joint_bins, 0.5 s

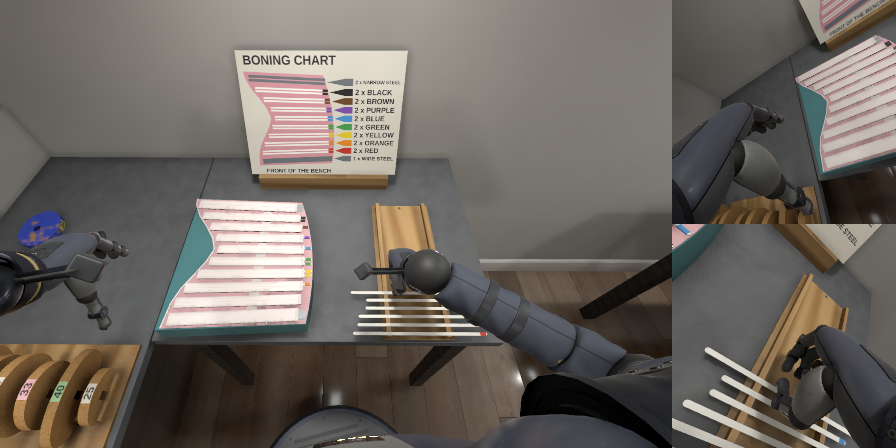R joints 3 40 -37 119 8 -79 60, 407 -215 805, -12 4 -99, 97 -22 -13, 1, tips 17 35 106, 19 59 108, 6 44 74, -10 41 65, -22 39 59. L joints 8 37 1 144 35 -107 30, 401 268 1034, 0 0 -100, -100 0 0, 96, tips 15 12 123, 21 -106 124, 4 -106 125, -13 -107 122, -28 -104 102. Torso joints 766. Base. Head -13 53. Camera 122 -16 1468, 58 -13 -80, -22 -98 0

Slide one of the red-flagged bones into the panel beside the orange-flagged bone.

103 152 140 129 129 158 134 4 128 128 128 128 128 128 128 128 128 128 128 128 128 128 128 128 128 128 128 128 128 128 255 128 128 128 128 128 128 128 128 128 128 128 128 128 128 128 128 128 128 128 128 128
